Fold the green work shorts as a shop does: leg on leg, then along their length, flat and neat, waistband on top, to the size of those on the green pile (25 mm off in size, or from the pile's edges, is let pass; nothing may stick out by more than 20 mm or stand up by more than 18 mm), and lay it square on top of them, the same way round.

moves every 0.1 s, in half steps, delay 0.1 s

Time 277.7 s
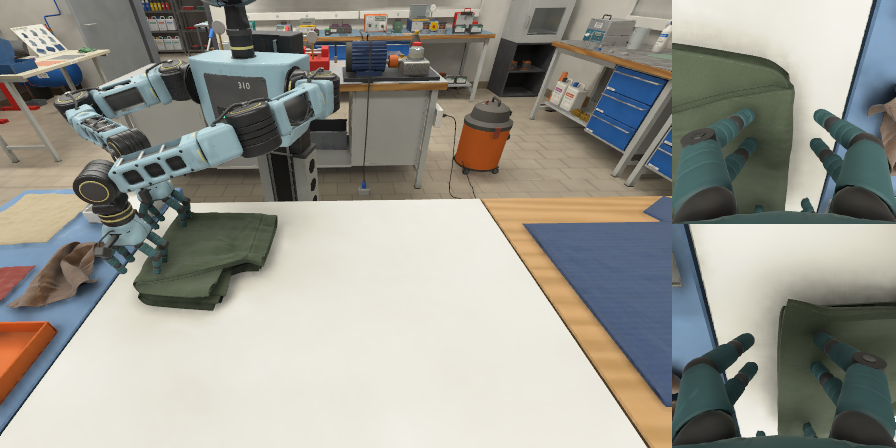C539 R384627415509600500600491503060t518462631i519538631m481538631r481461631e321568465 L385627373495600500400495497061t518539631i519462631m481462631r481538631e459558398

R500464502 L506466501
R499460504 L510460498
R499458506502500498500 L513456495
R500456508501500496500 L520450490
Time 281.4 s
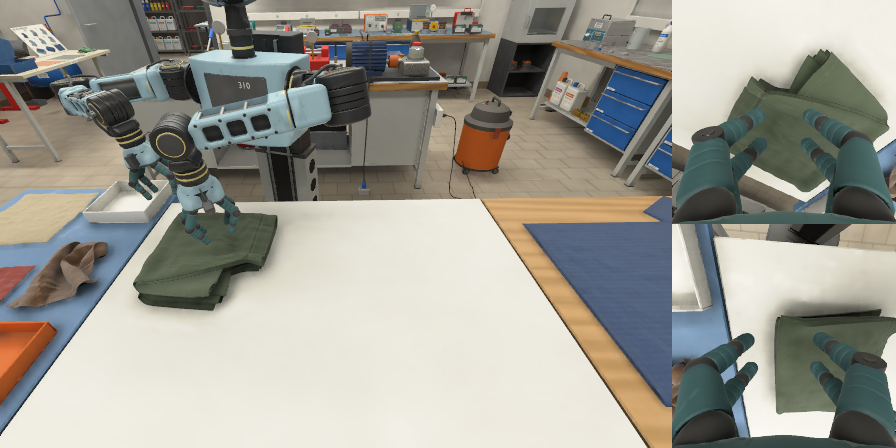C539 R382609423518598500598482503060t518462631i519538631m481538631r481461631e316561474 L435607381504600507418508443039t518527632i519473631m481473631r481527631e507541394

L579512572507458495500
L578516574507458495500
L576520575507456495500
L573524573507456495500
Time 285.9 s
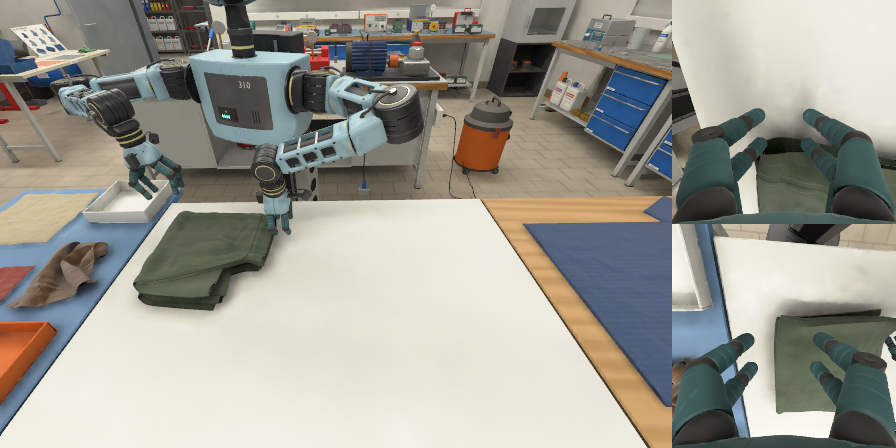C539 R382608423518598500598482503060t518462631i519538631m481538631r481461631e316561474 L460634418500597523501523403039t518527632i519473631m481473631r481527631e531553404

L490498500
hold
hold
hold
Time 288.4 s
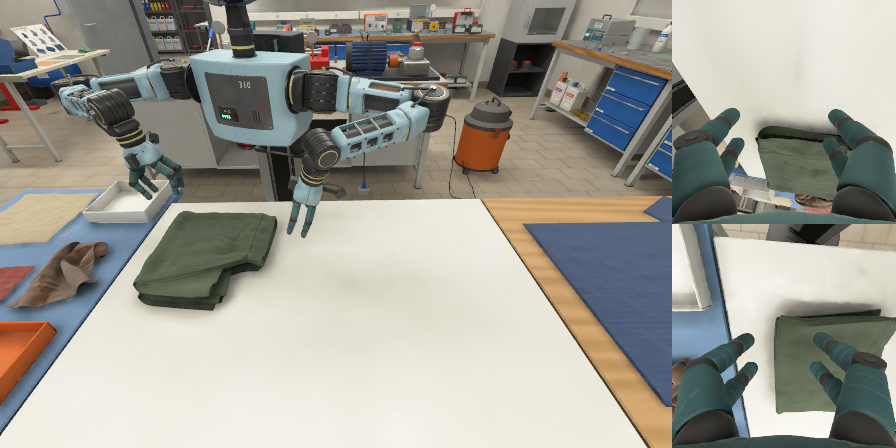C539 R382608423518598500598482503060t518462631i519538631m481538631r481461631e316561474 L475621409467593515496515401092t518554631i519446631m481446631r481554631e557563443

L522468486496500511500
L520470488498500511500
L516474489498500509500
L514480489499500506500
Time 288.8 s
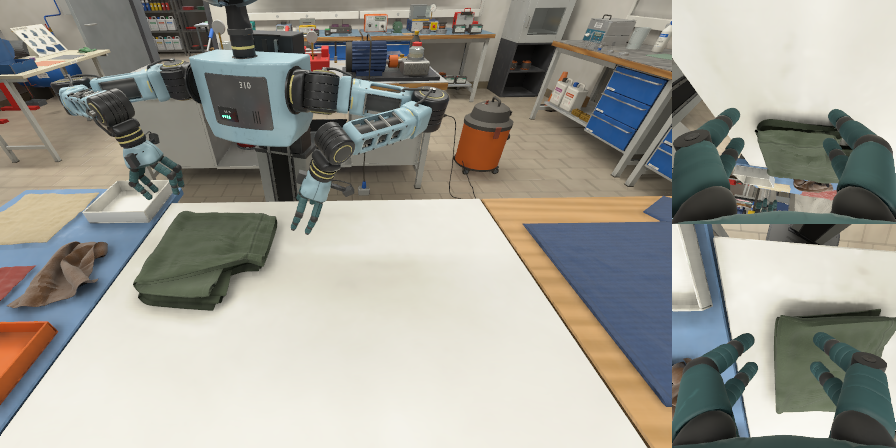C539 R382608423518598500598482503060t518462631i519538631m481538631r481461631e316561474 L479616406461591514495513401092t518554631i519446631m481446631r481554631e558566448

L509486494
L506492497
hold
hold
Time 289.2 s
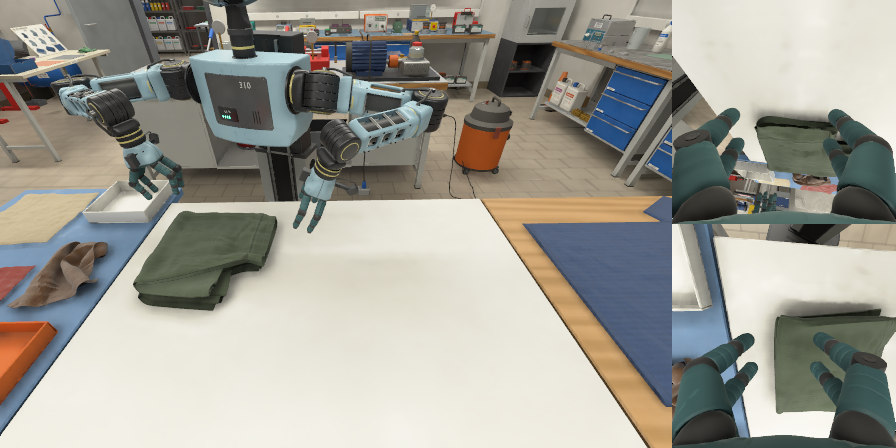C539 R382608423518598500598482503060t518462631i519538631m481538631r481461631e316561474 L480615405460591514495513401092t518554631i519446631m481446631r481554631e558566449

hold
R511500504t500510500i500490500m500490500r500511500
R522500508t500509499i500486498m500486498r500514498
R534500510498500498500t500504500i500496500m500496500r500504500
R543500512t500502500i500496500m500496500r500504500
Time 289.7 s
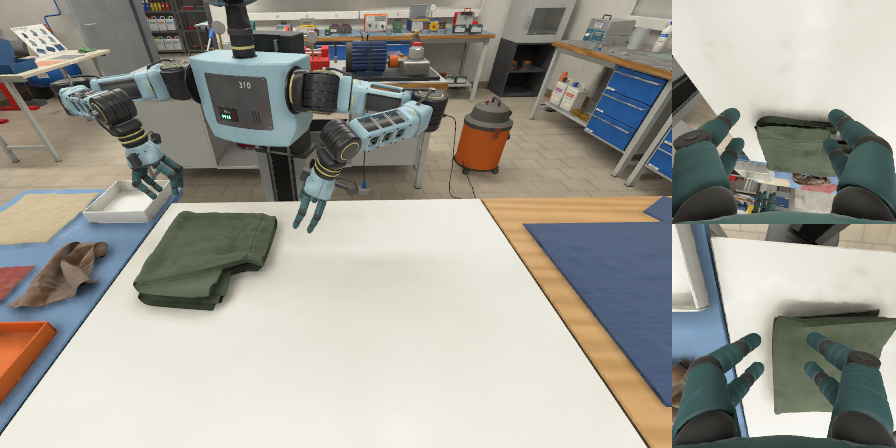C539 R385608424518598500598482503043t518469630i519529630m481529630r481471630e316561472 L480615405460591514495513401092t518554631i519446631m481446631r481554631e558566449

R550502515t500515497i500479495m500479495r500521495
R556502515t500503500i500498500m500498500r500502500
R562502516498500498500t500509499i500487497m500487497r500513497
R569502517t500494502i500509502m500509502r500491502
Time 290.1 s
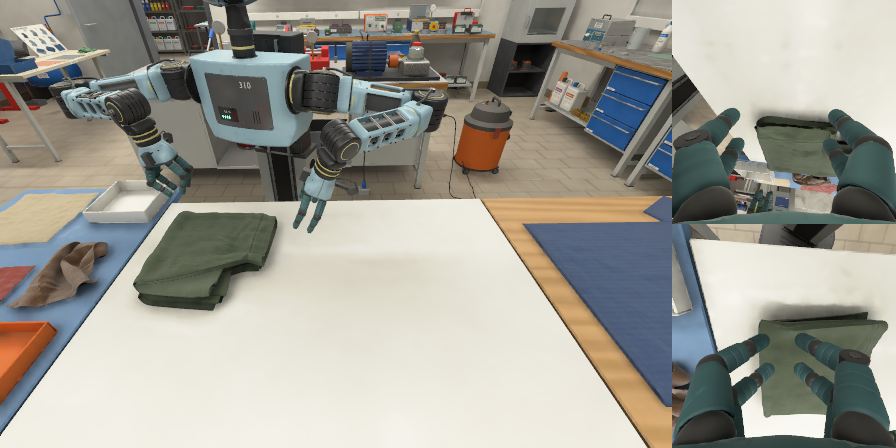C539 R393609426518598499598482503027t518477630i519520630m481520629r481480629e319562467 L480615405460591514495513401092t518554631i519446631m481446631r481554631e558566449

R575504518497500496500e531498449
R579506519
R583508520
R586510522499500496500
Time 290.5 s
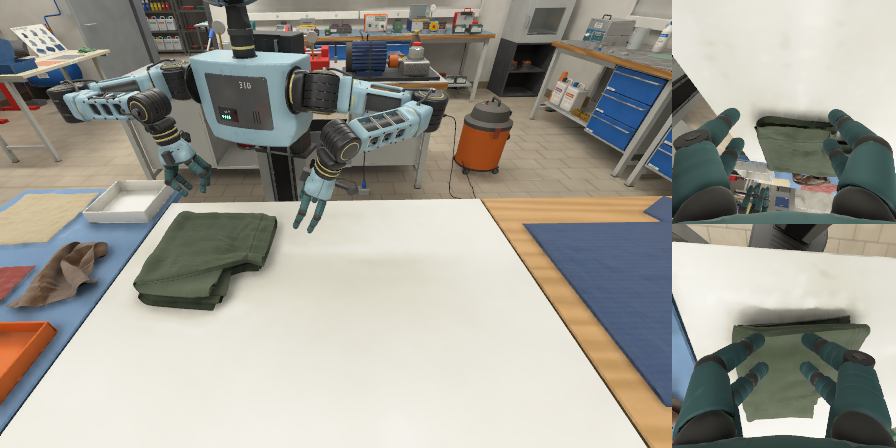C539 R405610428519598498598481503038t518472631i519527631m481527631r481473631e324562458 L480615405460591514495513401092t518554631i519446631m481446631r481554631e558566449

R588512521497500496500
R590514521
R591518519497500496500
R591520519497500496500
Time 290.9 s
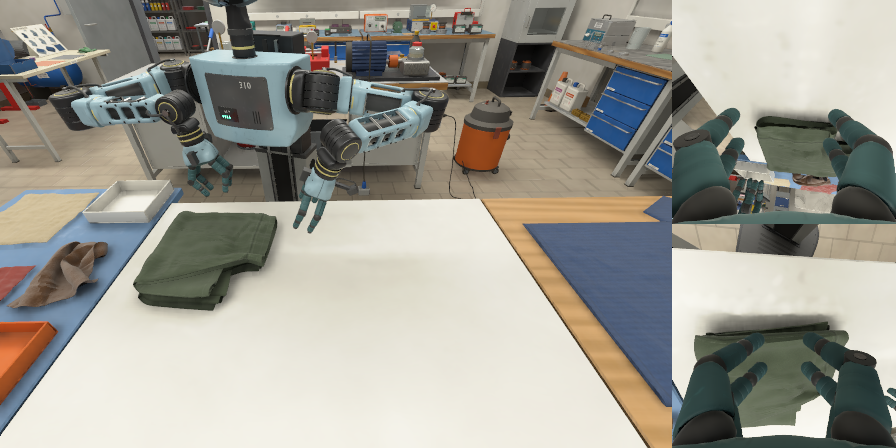C539 R419612431520598497598480503039t518472631i519528631m481527631r481473631e334563448 L480615405460591514495513401092t518554631i519446631m481446631r481554631e558566449

R589524517
R585526516497500496500
R578530515497500496500
R570530515497500494500
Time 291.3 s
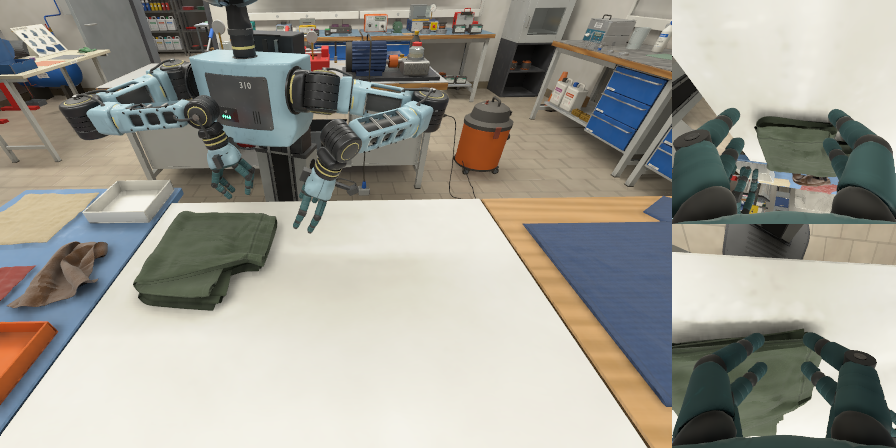C539 R433616433521598496598479503039t518472631i519528631m481527631r481473631e345566440 L480615405460591514495513401092t518554631i519446631m481446631r481554631e558566449

R559532511
R551532508
R540532506497502496500
R534532508
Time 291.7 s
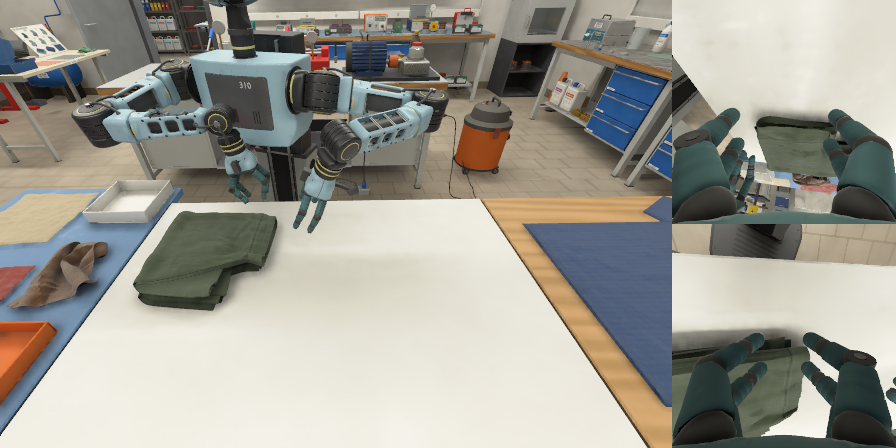C539 R442621434522597495597478503039t518472631i519528631m481527631r481473631e353569437 L480615405460591514495513401092t518554631i519446631m481446631r481554631e558566449

R525530505
R519528504497500496500
R515528503
R511526504
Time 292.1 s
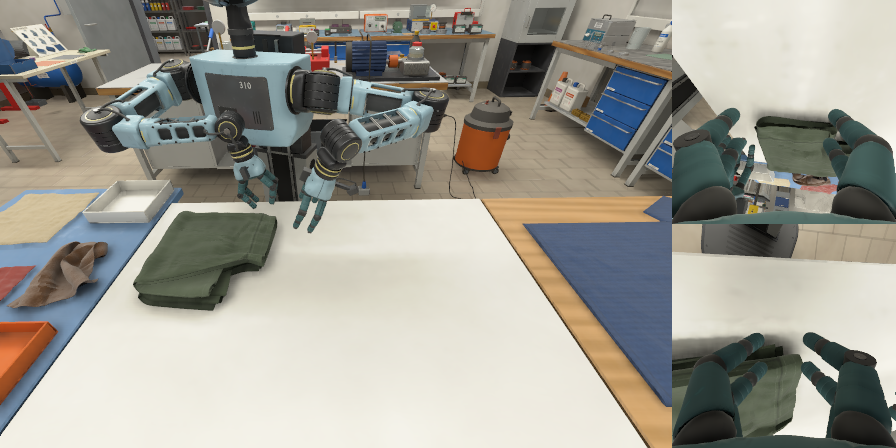C539 R445626434524597494597476503039t518472631i519528631m481527631r481473631e356572436 L480615405460591514495513401092t518554631i519446631m481446631r481554631e558566449

R509522504498500498500e510506498
R507518503e510504498
Re506502499
hold
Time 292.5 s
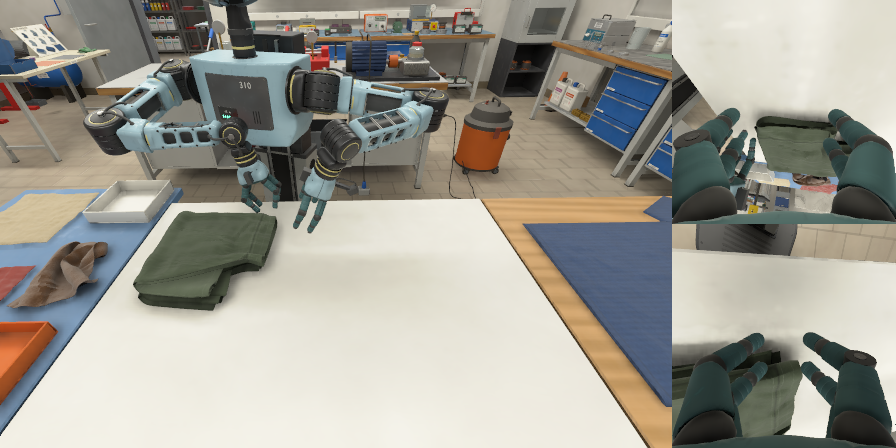C539 R447629435524597493597476503039t518472631i519528631m481527631r481473631e357573436 L480615405460591514495513401092t518554631i519446631m481446631r481554631e558566449

R500502502
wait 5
R496500503
hold
hold
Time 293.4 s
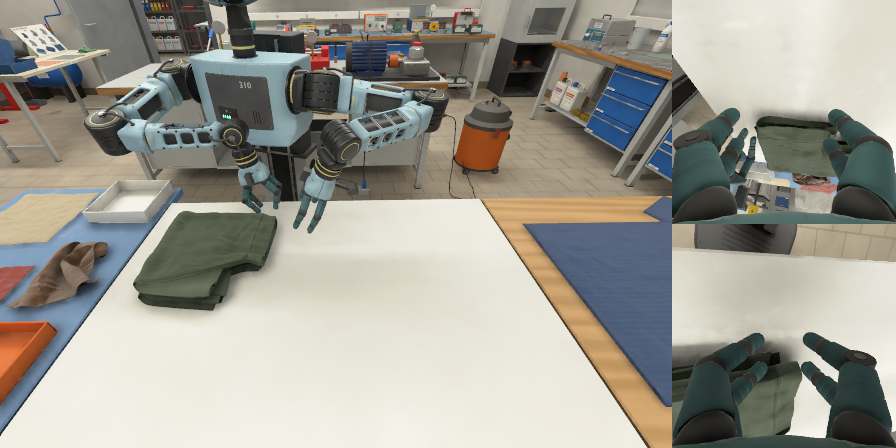C539 R447630435524597493597476503039t518472631i519528631m481527631r481473631e357573436 L480615405460591514495513401092t518554631i519446631m481446631r481554631e558566449

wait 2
R498502502
R498506500
R498510500
R498514498
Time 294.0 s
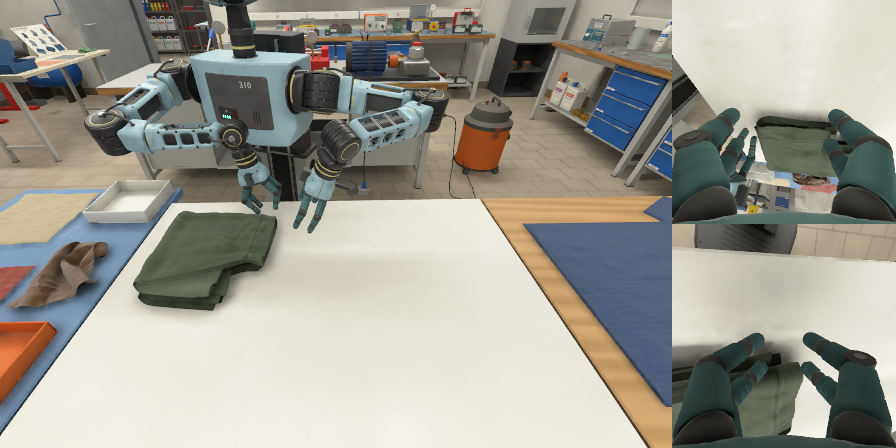C539 R447630434524597493597476503039t518472631i519528631m481527631r481473631e357573436 L480615405460591514495513401092t518554631i519446631m481446631r481554631e558566449

R498516498
R498518498
R498516500
R498514500
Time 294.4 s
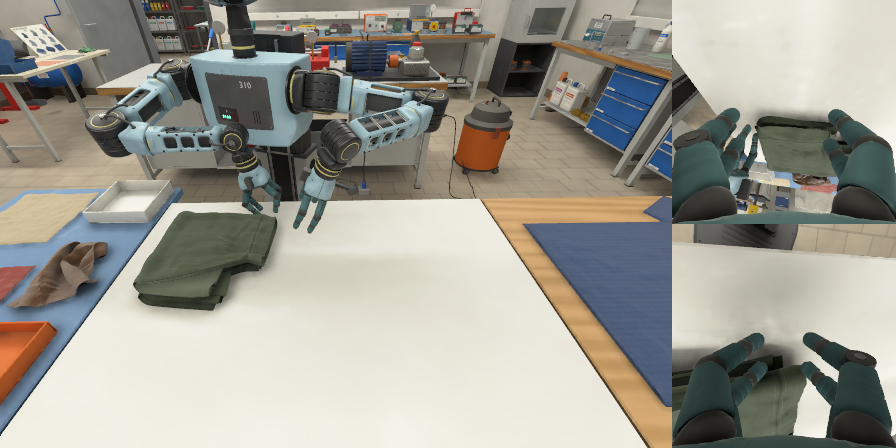C539 R447633434524597493597476503039t518472631i519528631m481527631r481473631e357575436 L480615405460591514495513401092t518554631i519446631m481446631r481554631e558566449

R500508502
R504504501r500499500
R509500502
R511500502
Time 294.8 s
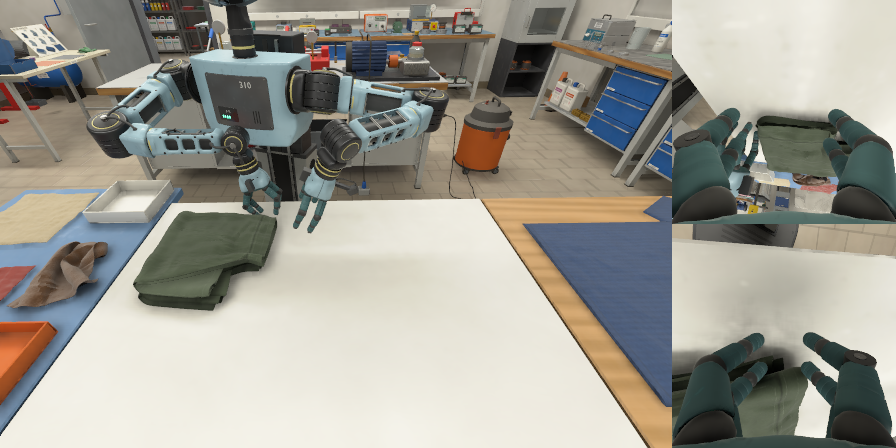C539 R447634434524597493597476503039t518472631i519528631m481527631r481472631e358575436 L480615405460591514495513401092t518554631i519446631m481446631r481554631e558566449

R511500502
R511500502
R511500502
R509498502
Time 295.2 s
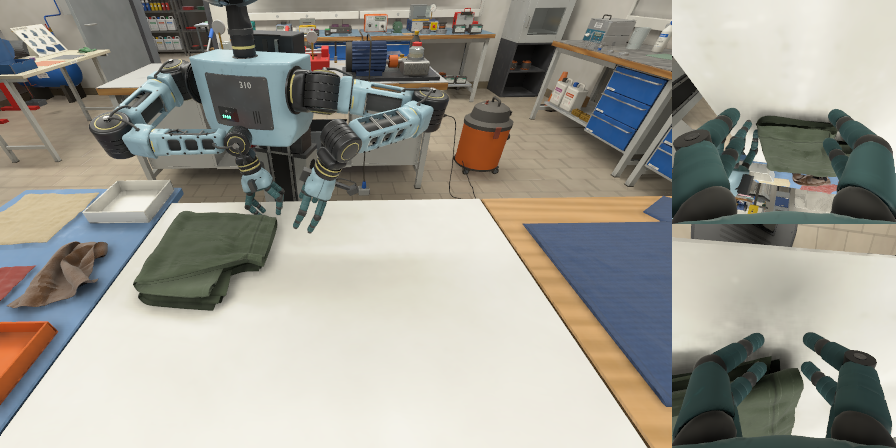C539 R449634434524597493597476503039t518472631i519528631m481527631r481472631e359575436 L480615405460591514495513401092t518554631i519446631m481446631r481554631e558566449

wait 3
R500500502r500500501
hold
Rr500501500
hold
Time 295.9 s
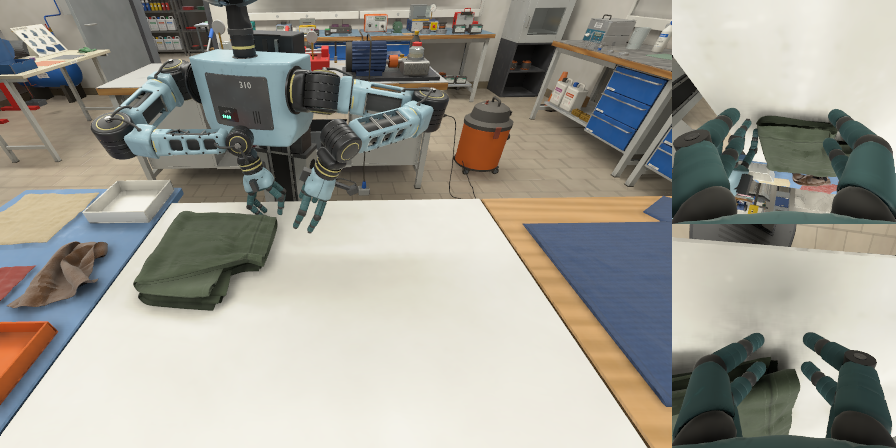C539 R450634434524597493597476503039t518472631i519528631m481527631r481471631e360576436 L480615405460591514495513401092t518554631i519446631m481446631r481554631e558566449

R500500502
R502498502r500501500
R507498503r500501500
R509498502
R511500504
R511500504r500502500
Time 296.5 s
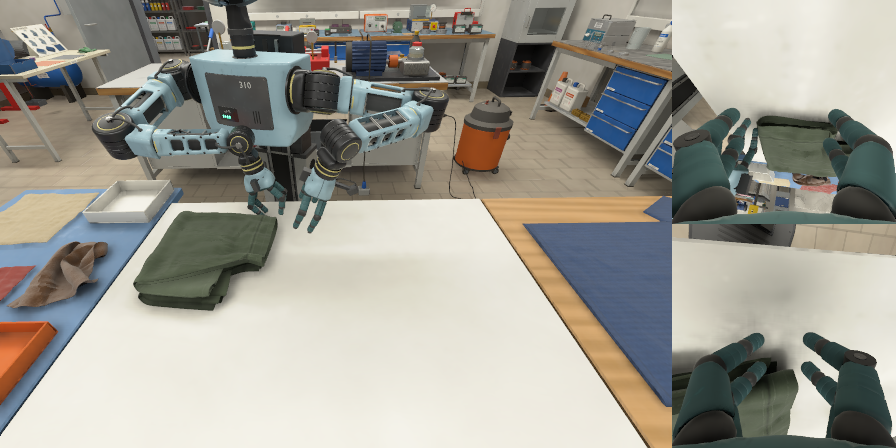C539 R451634434524597493597476503039t518472631i519528631m481527631r481471631e361576435 L480615405460591514495513401092t518554631i519446631m481446631r481554631e558566449

R513500504
R513498504
R511498504
R511498502r500500499
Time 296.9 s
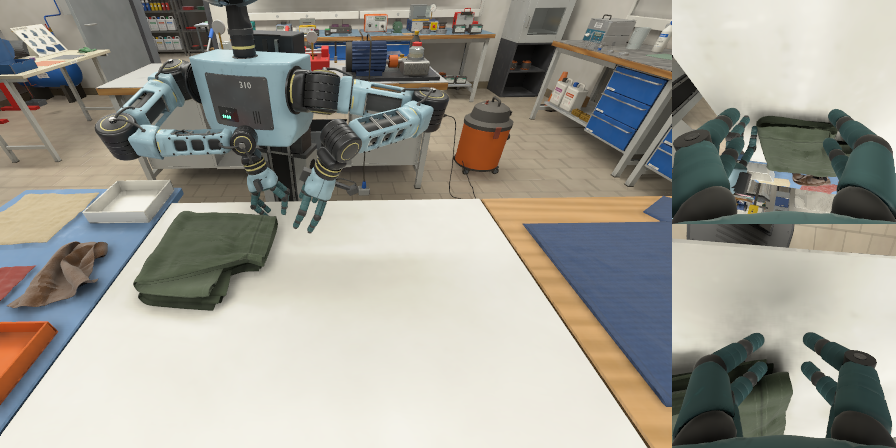C539 R453634434524597493597476503039t518472631i519528631m481527631r481473631e364576435 L480615405460591514495513401092t518554631i519446631m481446631r481554631e558566449

R509500502r500499500
R507498503r500499500
R505496503
R501494504
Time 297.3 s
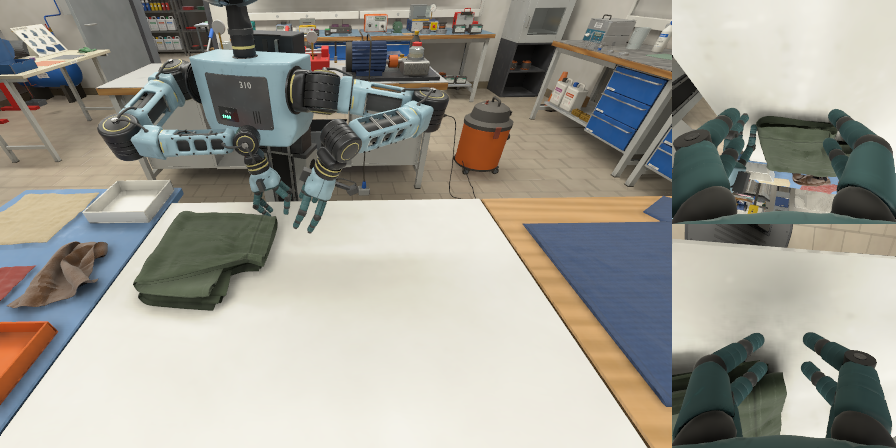C539 R454634434524597493597476503039t518472631i519528631m481527631r481472631e365576435 L480615405460591514495513401092t518554631i519446631m481446631r481554631e558566449

R499490504
R499486504
R499482504
R499480504
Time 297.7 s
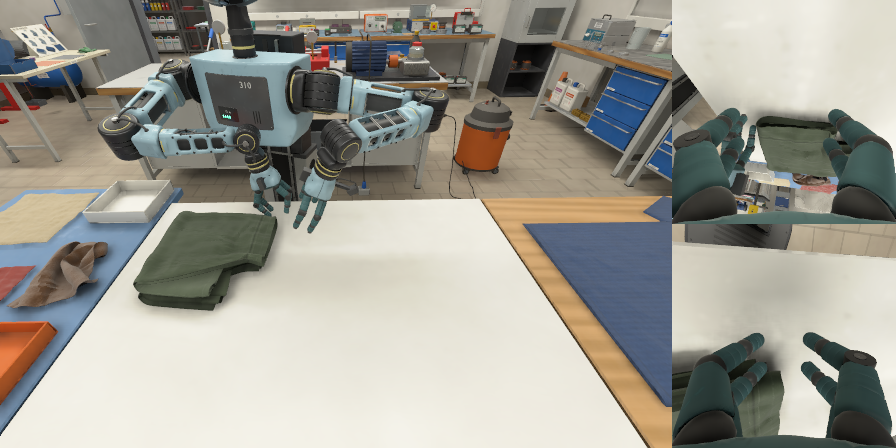C539 R455633434524597493597476503039t518472631i519528631m481527631r481472631e365575434 L480615405460591514495513401092t518554631i519446631m481446631r481554631e558566449

R499480504
R499480504
R499484504
R499486504
